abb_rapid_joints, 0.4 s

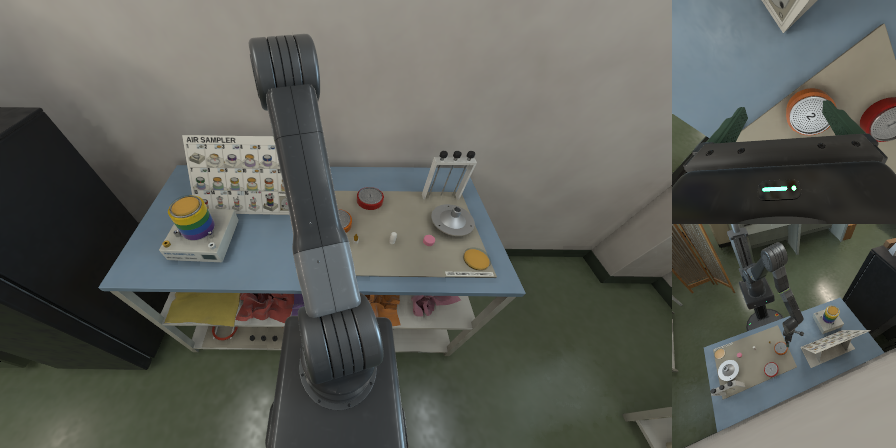R joints -16 55 82 1 42 -40, 587 88 876, 0 1 -100, 83 -56 -1, 110. Torso joints 533. Base. Head 1 49. Camera -90 2 1571, 65 1 -76, 2 -100 0
MoveAbsJ [-16.3,55.1,82.5,0.6,42.5,-40.2], vmax, fine, tool0;
g_MoveTo 110.0;
Set_torso [533.0];
Set_base [0.0,0.0,0.0];
Set_head [1.0,49.2];

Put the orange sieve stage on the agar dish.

MoveAbsJ [-8.3,59.3,81.6,-0.1,39.0,-47.8], vmax, fine, tool0;
Set_head [0.9,49.2];
